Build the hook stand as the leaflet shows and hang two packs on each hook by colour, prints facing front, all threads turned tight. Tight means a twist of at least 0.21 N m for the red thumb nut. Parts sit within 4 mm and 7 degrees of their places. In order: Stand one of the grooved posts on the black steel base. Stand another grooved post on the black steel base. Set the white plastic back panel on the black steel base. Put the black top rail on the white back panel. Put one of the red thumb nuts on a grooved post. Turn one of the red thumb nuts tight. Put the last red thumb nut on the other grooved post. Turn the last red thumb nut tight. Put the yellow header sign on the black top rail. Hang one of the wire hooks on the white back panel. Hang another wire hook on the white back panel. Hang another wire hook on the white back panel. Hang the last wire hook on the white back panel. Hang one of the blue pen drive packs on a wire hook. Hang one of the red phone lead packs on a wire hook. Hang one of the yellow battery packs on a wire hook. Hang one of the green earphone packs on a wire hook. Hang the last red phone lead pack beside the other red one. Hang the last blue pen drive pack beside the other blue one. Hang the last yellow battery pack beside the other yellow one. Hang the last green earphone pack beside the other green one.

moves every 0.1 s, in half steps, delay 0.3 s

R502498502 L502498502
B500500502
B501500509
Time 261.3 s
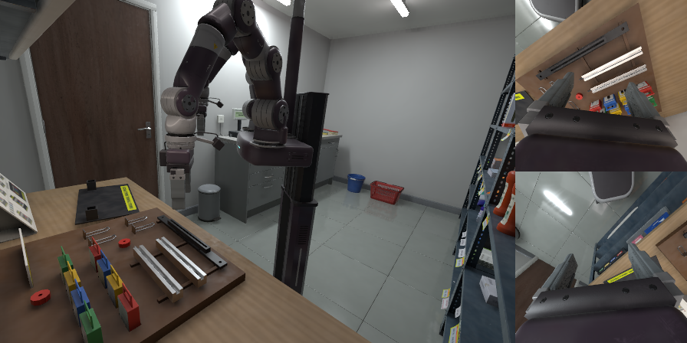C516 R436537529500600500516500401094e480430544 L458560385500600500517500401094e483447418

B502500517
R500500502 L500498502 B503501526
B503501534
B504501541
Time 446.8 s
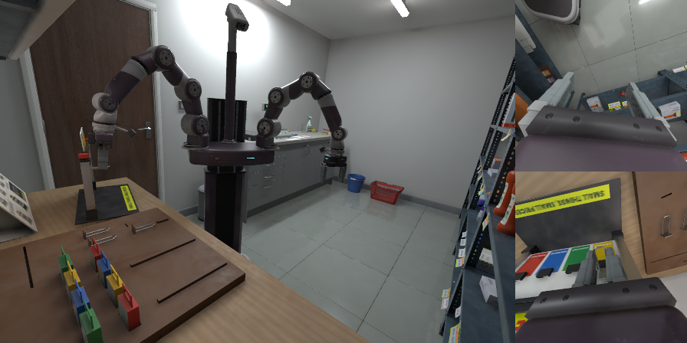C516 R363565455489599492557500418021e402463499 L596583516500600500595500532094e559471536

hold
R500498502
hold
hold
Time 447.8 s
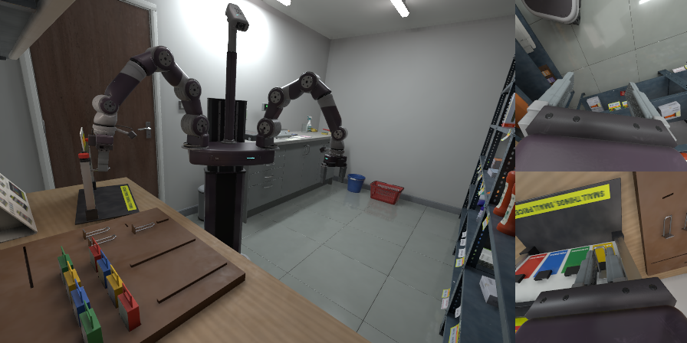C516 R363566455489599492557500418021e402463499 L596583516500600500595500532094e559471536

hold
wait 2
R515478511
R531456518
R549448509502496498500
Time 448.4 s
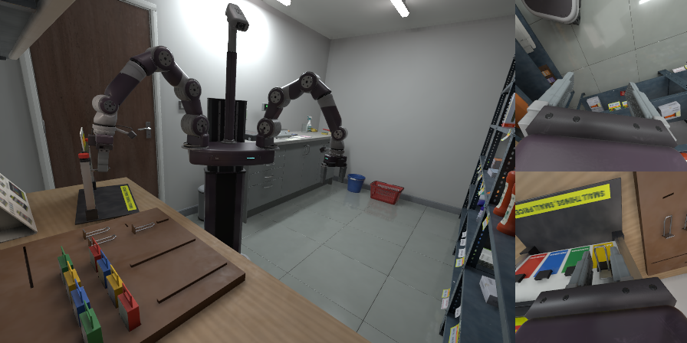C516 R363566455489599492557500418034e402463499 L596583516500600500595500532094e559471536

R565456489505494495500
R577478460510492490500
R582500436513488485500
R585524430515488484500
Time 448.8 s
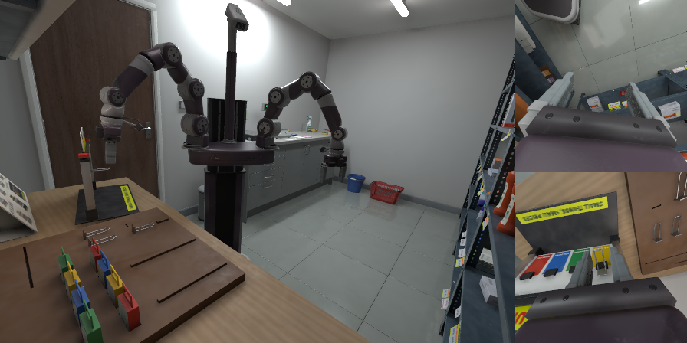C516 R373557456490599493559500420034e409458504 L596583517500600500595500532094e559471536

R587542439513490485500
R588552445509490488500
R583560450504490491500
R577568452499492496500
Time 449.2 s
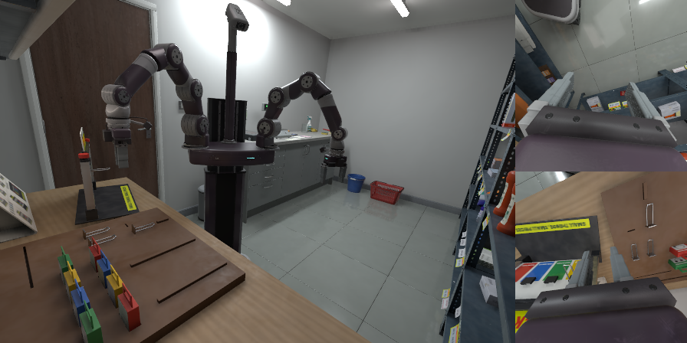C516 R392561442500600504566503425034e412463491 L596583516500600500595500532094e559471536

R571572453492492502500
R563578451484492510500
R551576452477494515500
R538564461477494517500
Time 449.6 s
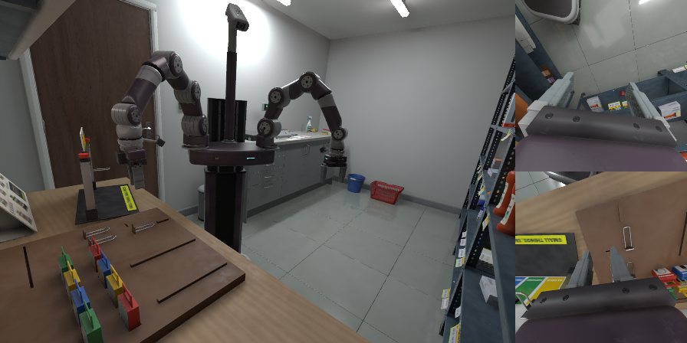C516 R407573433503600506570503429034e416470481 L596583516500600500595500532094e559471536

R524544472481496515500
R513524485487498507500
hold
R500498502
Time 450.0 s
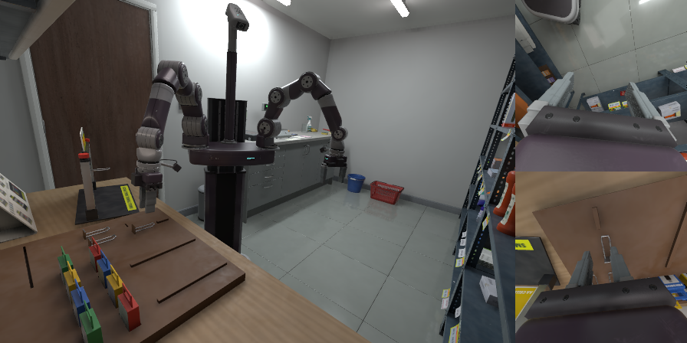C516 R417589423491599493573502432034e424479473 L596583516500600500595500532094e559471536

hold
hold
hold
hold
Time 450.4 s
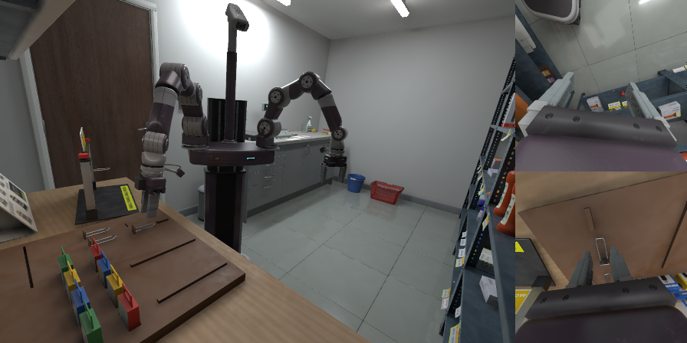C516 R418590422489599489573500432034e426481472 L596583516500600500595500532094e559471537

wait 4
R496516499
R495532497
R495536497
R493532497498498500500
R493528497
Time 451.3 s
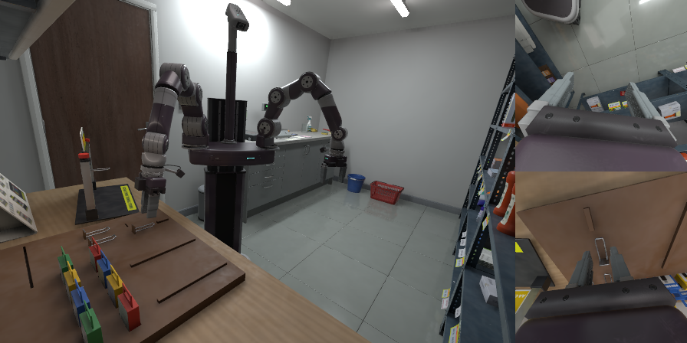C516 R418592422489599489573500432034e425482471 L596583517500600500595500532094e559471536

R496524499
R498514500
hold
hold
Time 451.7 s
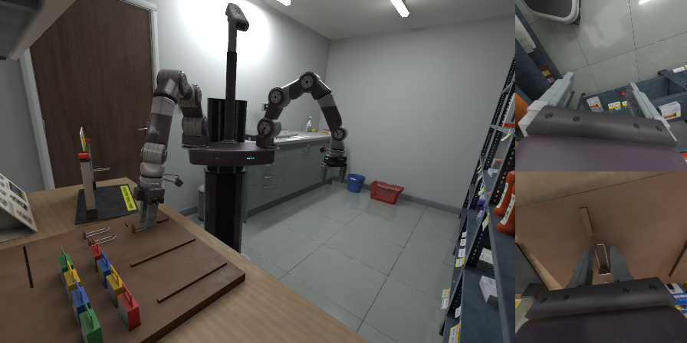C516 R417600420489599488574500433034e425488467 L596583516500600500595500532094e559471537

R498498502500500500466
hold
hold
hold
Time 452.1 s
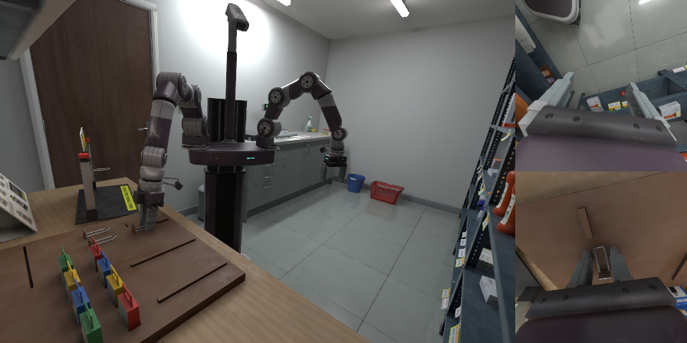C516 R417602420489599488574500433034e425489467 L596583516500600500595500532094e559471537

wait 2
R500478502
R500454502
R501434504
R496424509498502502500
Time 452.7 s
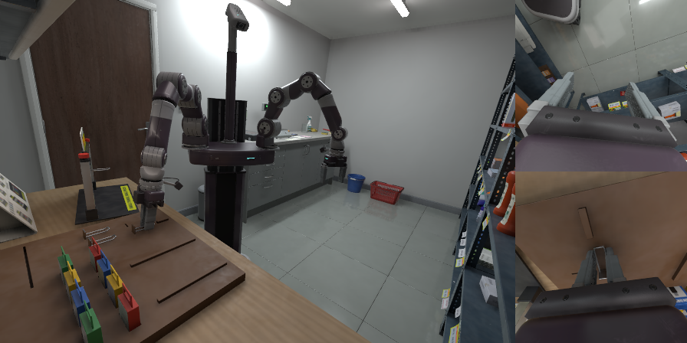C516 R417602420489599488574500433021e425489467 L596583516500600500595500532094e559471536

R477414515488504511500
R456412524478506519500
R437414541476508522500
R426418554478508519500
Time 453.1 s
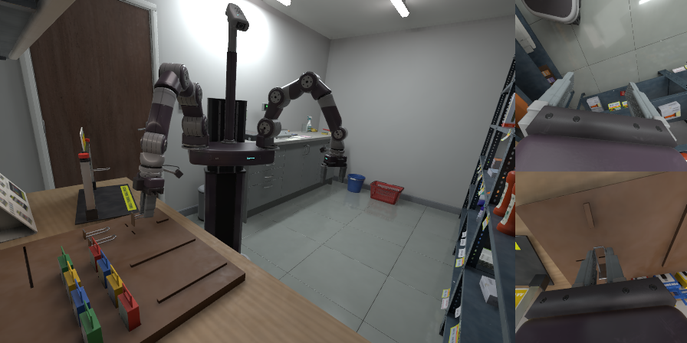C516 R417589421488598487574500432021e425479473 L596583516500600500595500532094e559471537

R420426563487508513500
R420436571495508505500
R421444577502508498500
R422452581506510492500
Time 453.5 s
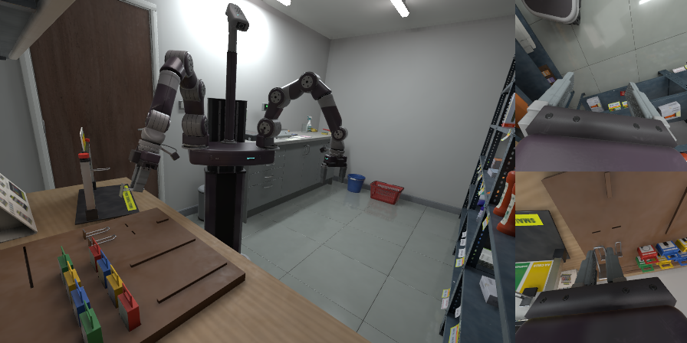C516 R402568431473591470570497429021e423464496 L596583517500600500595500532094e559471536

R421460586514510489500
R419470588517508486500
R418482590517508484500
R418496590519510483500
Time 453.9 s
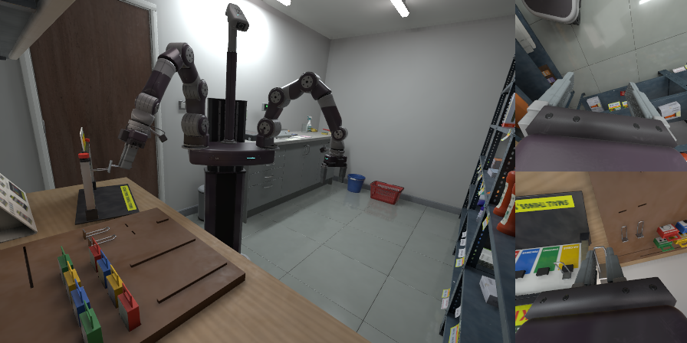C516 R385557448475593473565496425021e418455509 L596583516500600500595500532094e559471536

R422518581518510488500
R427534568514510491500
R438528535
R450516505504502499500
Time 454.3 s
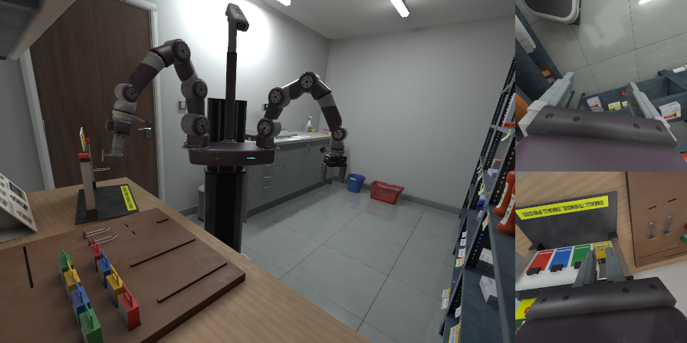C516 R370554464485598484561497421021e413453513 L596583517500600500595500532094e559471536

R472508494
R491502498
hold
hold
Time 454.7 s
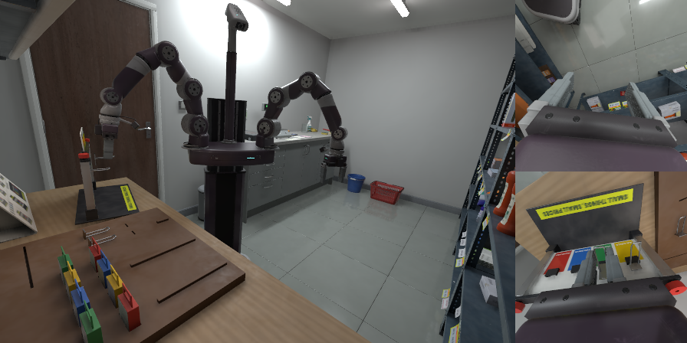C516 R357560472490599491558499418021e402457509 L596583517500600500595500532094e559471536

hold
hold
hold
hold
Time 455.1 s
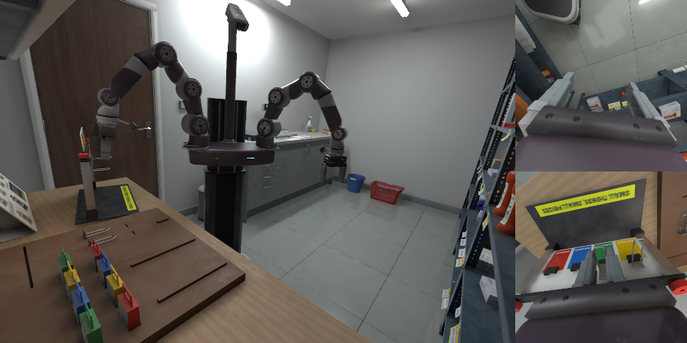C516 R356560472489599492558499418021e401458509 L596583517500600500595500532094e559471536

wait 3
R498500498500502500500
R495500497
R493500495
R492500494
R492500494
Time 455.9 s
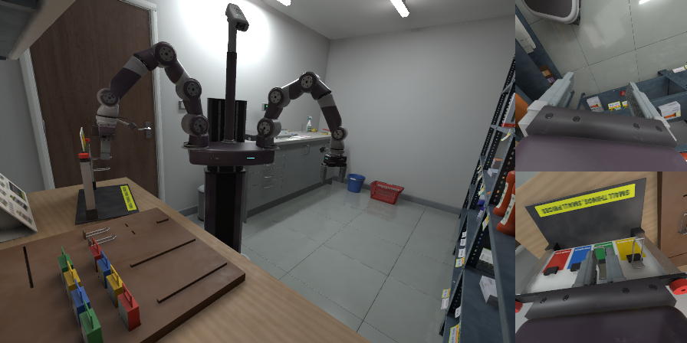C516 R355560471489599492557500418021e401458508 L596583516500600500595500532094e559471536

R493502495
R493504497
R496506499
R500508500
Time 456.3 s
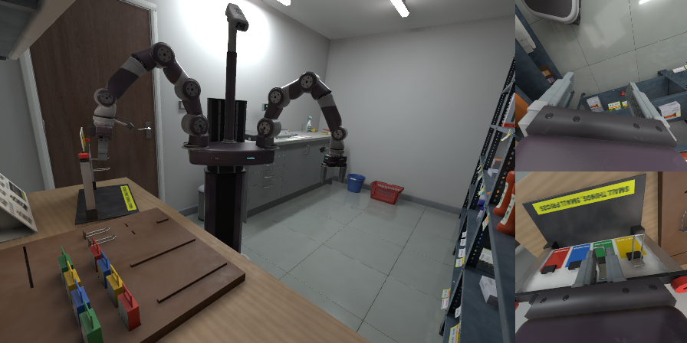C516 R353561470489599492557500418021e399459507 L596583516500600500595500532094e559471536

R500510502
R500510502
R500510502
R500508502
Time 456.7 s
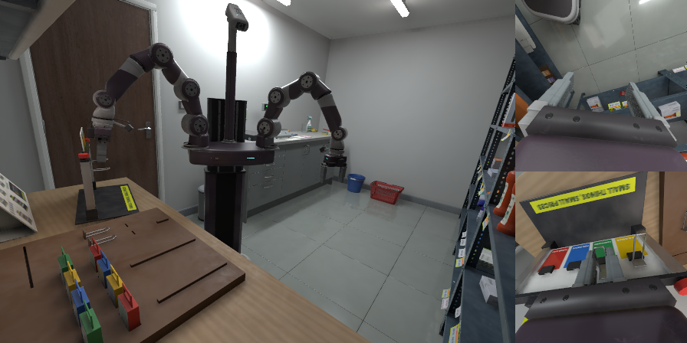C516 R353562469489599492557500418021e399460506 L596583516500600500595500532094e559471536

R500508502
R500508500
R500510500
R500508500
